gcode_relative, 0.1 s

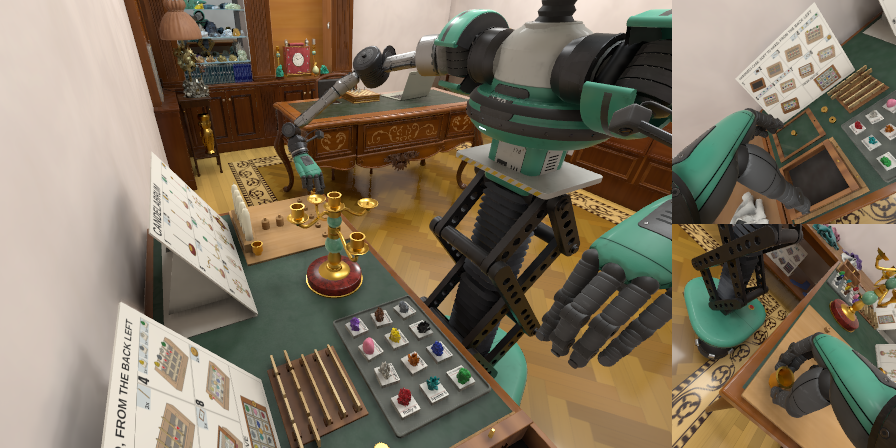R 368 -463 35, -2 0 -100, -19 98 0, 19, tips 16 31 123, 24 66 125, 5 64 125, -10 40 63, -21 40 56. L 395 429 315, 0 1 -100, -100 0 0, 96, tips 15 12 123, 21 -106 124, 4 -106 125, -13 -107 122, -28 -104 102. Base. Camera 734 544 579, -34 -77 -53, -91 41 0

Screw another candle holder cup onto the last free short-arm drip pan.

T1 G91 G1 X0.6 Y11.2 Z12.3 A0.0 B0.0 C2.1 S4.9
T1 M100 (thumb) -0.5 -3.8 1.9
T1 M100 (index) 0.1 2.3 0.9
T1 M100 (middle) 0.5 2.3 1.3
T1 M100 (ring) 0.0 -0.1 -0.9
T1 M100 (little) 0.0 0.2 -1.6
